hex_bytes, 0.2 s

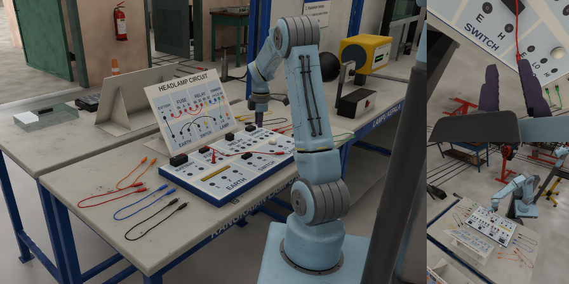R 168 511 1219, 2 100 0, -17 0 99, 23. Base. Camera 666, 0 43 90, 100 0 0

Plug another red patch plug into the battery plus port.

71D83A8A17EF52A787AF6800800800
